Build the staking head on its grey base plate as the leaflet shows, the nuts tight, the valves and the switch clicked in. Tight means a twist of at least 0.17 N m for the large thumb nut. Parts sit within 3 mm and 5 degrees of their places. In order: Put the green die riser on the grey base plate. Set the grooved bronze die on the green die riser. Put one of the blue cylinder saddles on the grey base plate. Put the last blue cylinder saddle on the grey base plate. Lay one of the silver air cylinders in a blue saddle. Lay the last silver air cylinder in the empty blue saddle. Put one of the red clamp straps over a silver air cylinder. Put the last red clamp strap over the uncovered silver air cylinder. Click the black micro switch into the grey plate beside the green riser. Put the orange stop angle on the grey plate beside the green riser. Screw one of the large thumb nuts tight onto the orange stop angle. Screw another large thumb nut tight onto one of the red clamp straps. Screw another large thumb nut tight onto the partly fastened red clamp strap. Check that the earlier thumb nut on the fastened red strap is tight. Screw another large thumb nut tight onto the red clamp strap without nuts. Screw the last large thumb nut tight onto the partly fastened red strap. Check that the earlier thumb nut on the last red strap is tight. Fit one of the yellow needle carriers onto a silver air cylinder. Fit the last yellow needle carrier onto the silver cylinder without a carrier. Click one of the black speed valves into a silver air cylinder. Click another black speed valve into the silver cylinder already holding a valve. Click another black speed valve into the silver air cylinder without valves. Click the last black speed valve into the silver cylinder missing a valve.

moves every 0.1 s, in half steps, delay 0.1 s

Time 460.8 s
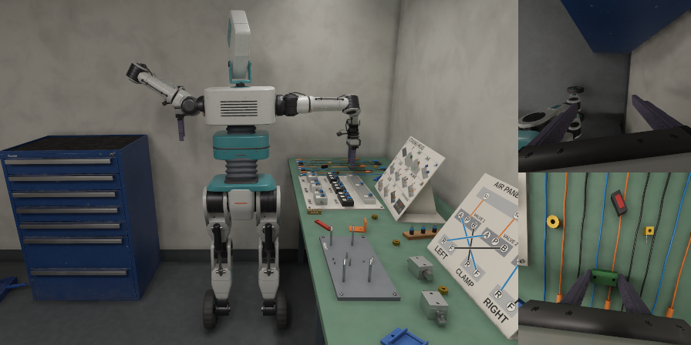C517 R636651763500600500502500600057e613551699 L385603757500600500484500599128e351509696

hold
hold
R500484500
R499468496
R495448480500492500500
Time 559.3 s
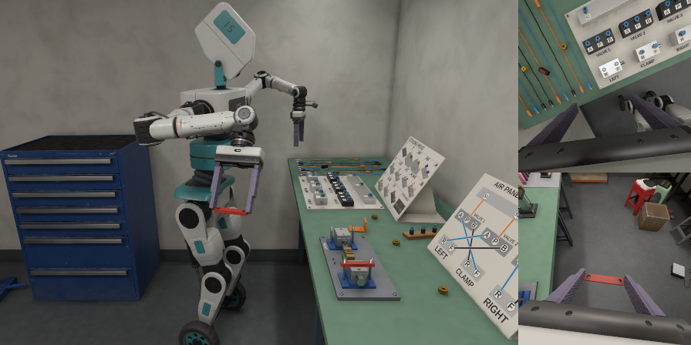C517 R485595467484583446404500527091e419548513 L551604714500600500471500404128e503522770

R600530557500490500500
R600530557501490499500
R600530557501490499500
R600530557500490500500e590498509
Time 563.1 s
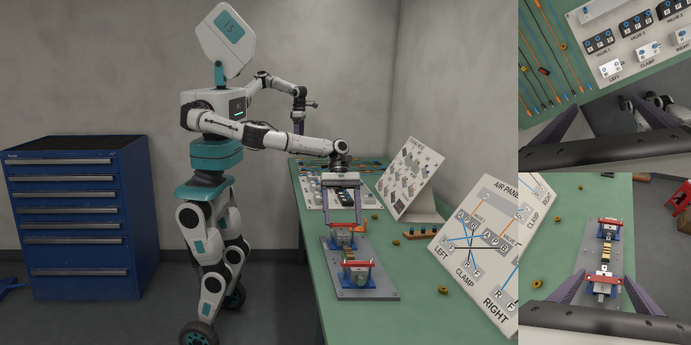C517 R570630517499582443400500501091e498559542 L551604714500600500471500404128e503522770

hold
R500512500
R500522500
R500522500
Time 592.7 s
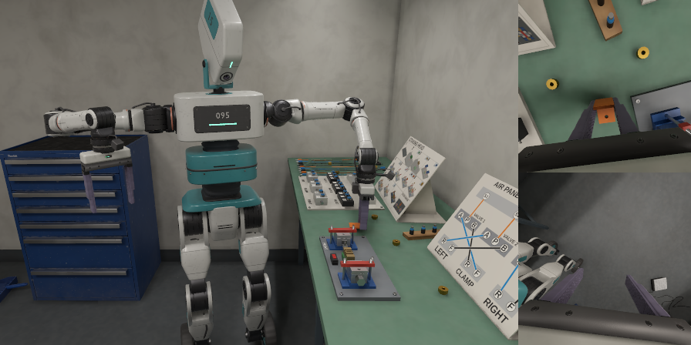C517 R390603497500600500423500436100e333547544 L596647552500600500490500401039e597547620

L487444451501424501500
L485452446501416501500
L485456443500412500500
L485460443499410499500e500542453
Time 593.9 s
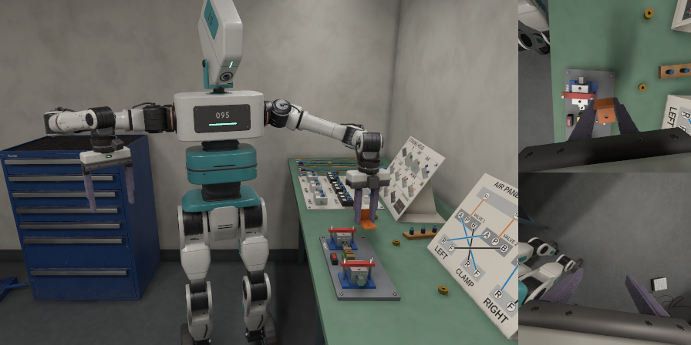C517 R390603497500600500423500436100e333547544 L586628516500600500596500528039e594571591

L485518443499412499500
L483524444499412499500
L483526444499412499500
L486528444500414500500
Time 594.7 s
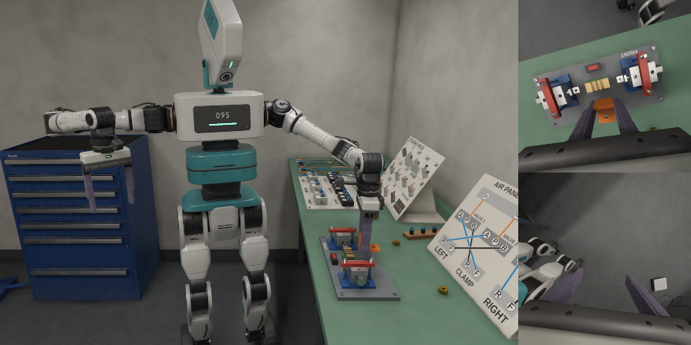C517 R390603497500600500423500436100e333547544 L580639493500600500509500600039e581581568

L497512494500490500500
L499504499500498500500
hold
hold
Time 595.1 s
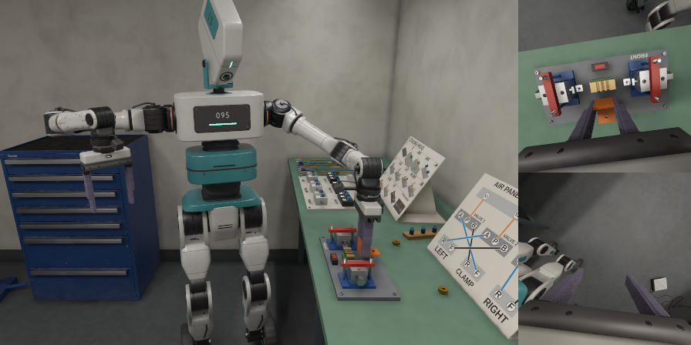C517 R390603497500600500423500436100e333547544 L580641492500600500501500600039e579582567

hold
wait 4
L501512501
L500522503
L500524503500498500500
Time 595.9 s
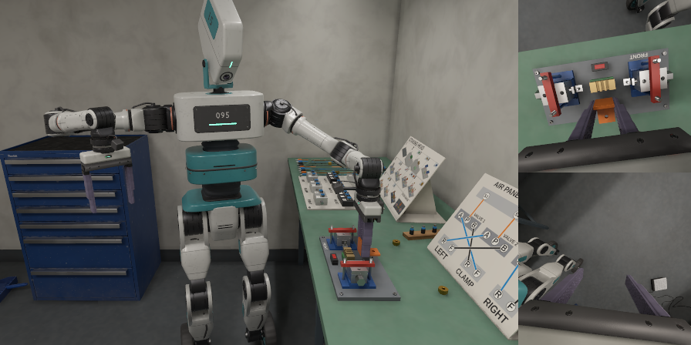C517 R390603497500600500423500436100e333547544 L580642492500600500502500600039e579583567

L500516500
L500508500
L500504500
hold
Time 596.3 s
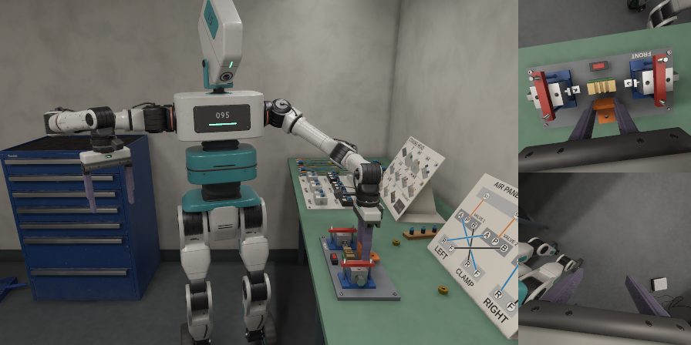C517 R390603497500600500423500436100e333547544 L580646493500600500501500600039e579584568

hold
L500508500
L500516500
L500518500
L500514500
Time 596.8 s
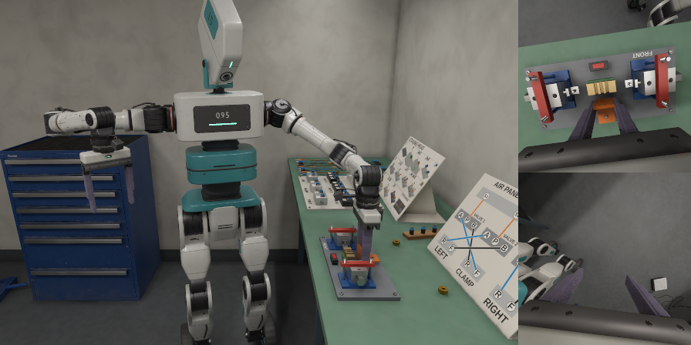C517 R390603497500600500423500436100e333547544 L580648493500600500501500600039e579585568

hold
hold
L500502500500500500510
L500502500500500500509
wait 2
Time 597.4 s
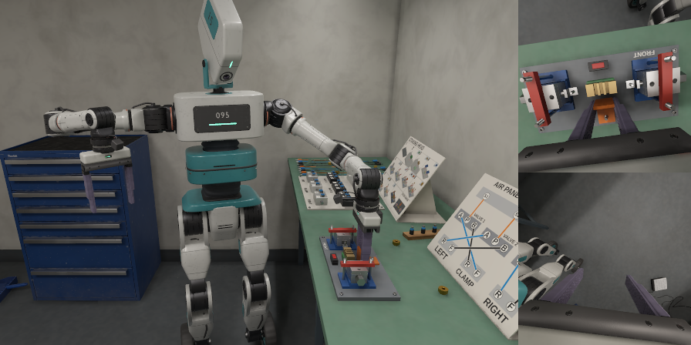C517 R390603497500600500423500436100e333547544 L580649493500600500501500600039e578585568

hold
hold
hold
hold
L500480500
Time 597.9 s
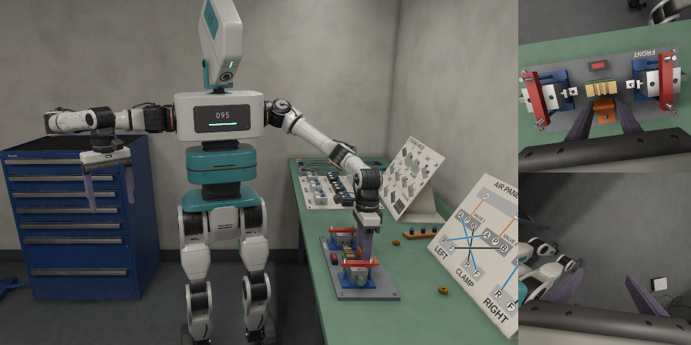C517 R390603497500600500423500436100e333547544 L580650493500600500501500600048e578585568

L500458500
L506428503500502500500
L514416512503506500494
L544438535501518501500
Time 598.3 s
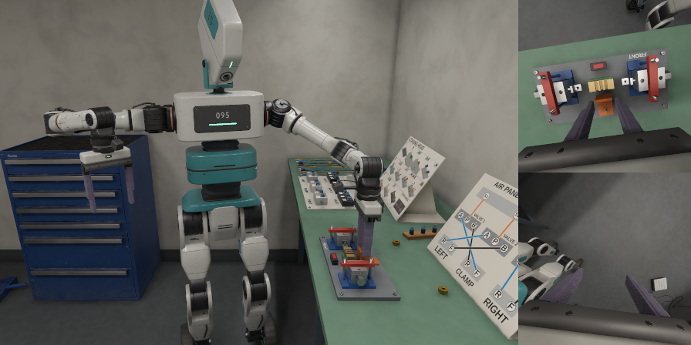C517 R390604497500600500423500436100e333547544 L581638493500600500502500600048e580582568

L574476562500530500500
L590502575500534500500
L588514574500536500500
L587518572500536500500
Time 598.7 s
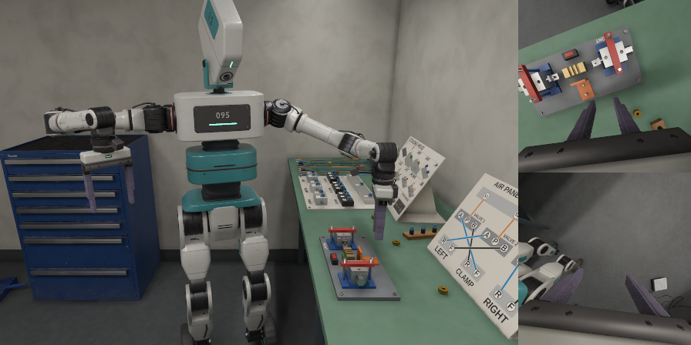C517 R390603497500600500423500436100e333547544 L597634507500600500524500597042e588577578

L584518569500534500500
L573520560500528500500
L559524549500522500500
L539524532500516500500
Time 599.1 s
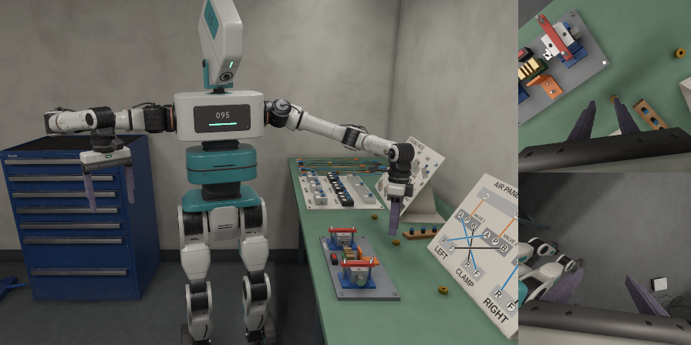C517 R390603497500600500423500436100e333547544 L614638521500600500546500589042e594573592

L521520516500508500500
L508512506501504499500
hold
hold
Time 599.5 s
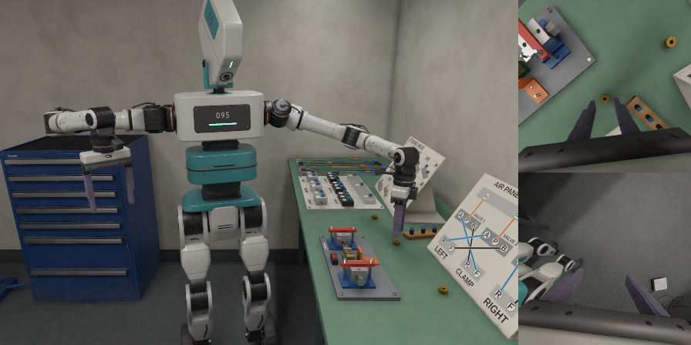C517 R390603497500600500423500436100e333547544 L618642524500600500552500586042e594572595

hold
hold
L500500500
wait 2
L499512501
L499526501500498500500
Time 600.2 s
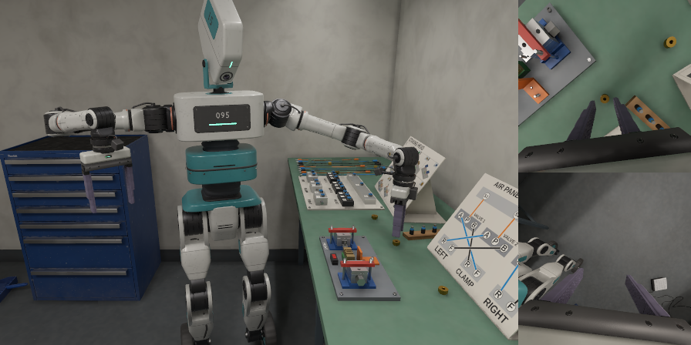C517 R390603497500600500423500436100e333547544 L618642524500600500552500586042e594572595

L500538503
L501542501
L500534500
L500524500
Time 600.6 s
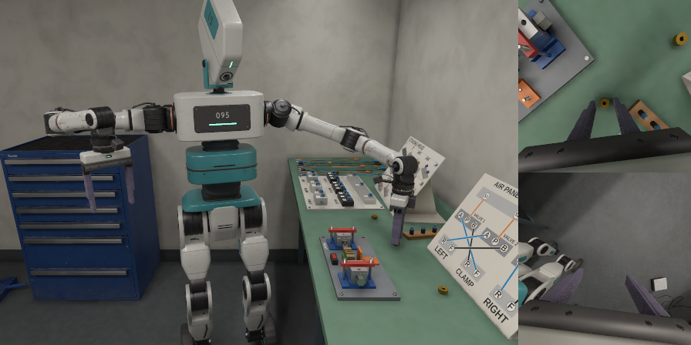C517 R390603497500600500423500436100e333547544 L618650524500600501551500586042e593574595

L500512500
hold
hold
L500500500500500500470
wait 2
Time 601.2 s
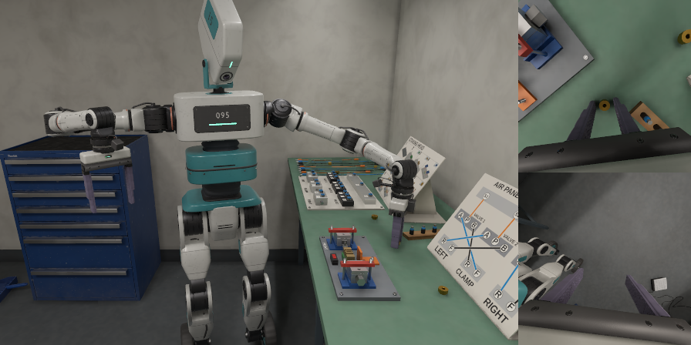C517 R390603497500600500423500436100e333547544 L618652524500600501551500586042e593576594

hold
hold
hold
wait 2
L499480499500498500500
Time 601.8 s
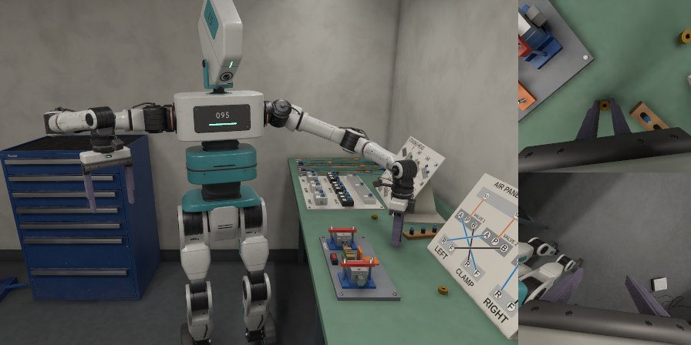C517 R390603497500600500423500436100e333547544 L618652524500600501551499586024e593576594

L493462493500492500500e501496501
L473454471500472500500
L448458447500452500500
L433466428500436500500
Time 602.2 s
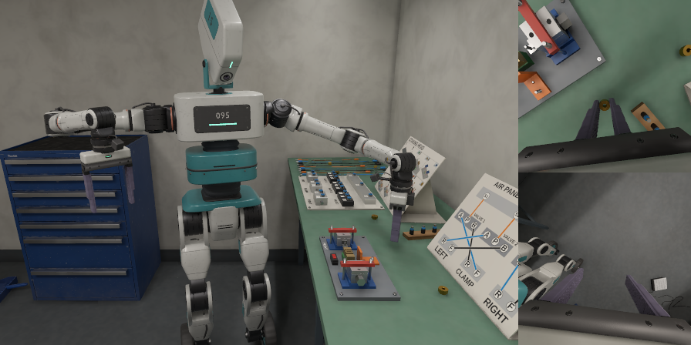C517 R390603497500600500423500436100e333547544 L614644520500600500537500593024e593575593

L425478420500426500500
L423484418500424500500
L428486423500428500500
L440492436500438500500
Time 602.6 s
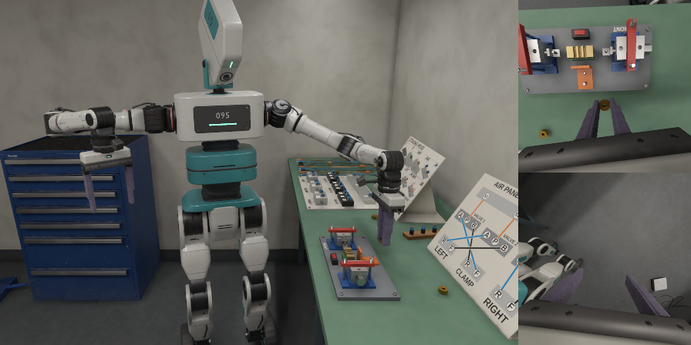C517 R390603497500600500423500436100e333547544 L597639503500600500484500599024e587579579

L452500449500452500500
L469508466500468500500
L482514481500482500500
L492510491497492500500
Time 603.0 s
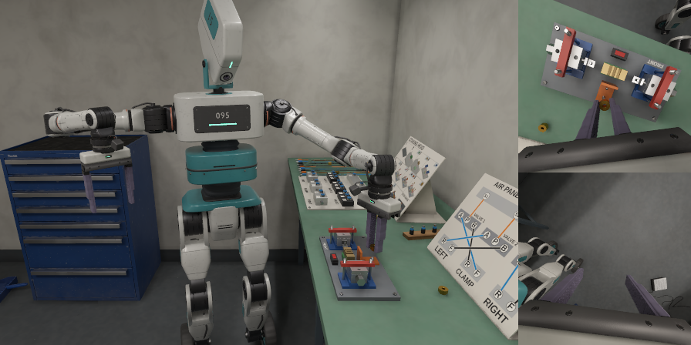C517 R390604497500600500423500436100e333547544 L588640493500600501453499588024e580581567

hold
hold
L501498501501500501500
hold
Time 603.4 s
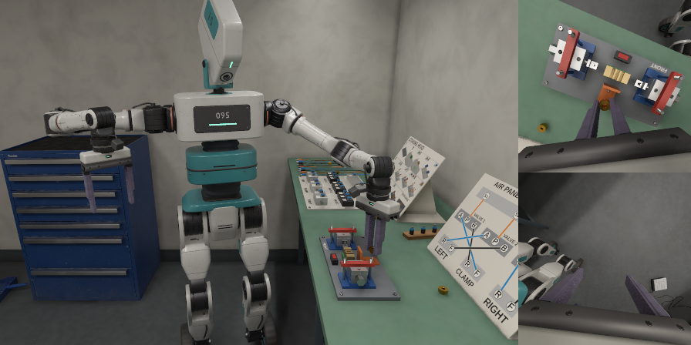C517 R390603497500600500423500436100e333547544 L588641492500600500452500587024e580582567

L500500500
hold
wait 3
L500512500500498500500
L500524500
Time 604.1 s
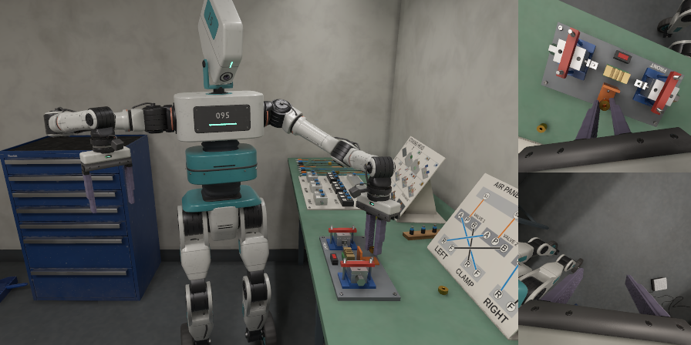C517 R390603497500600500423500436100e333547544 L588641492500600500451500587024e580582566

L500526500
L500520500
hold
L500502500
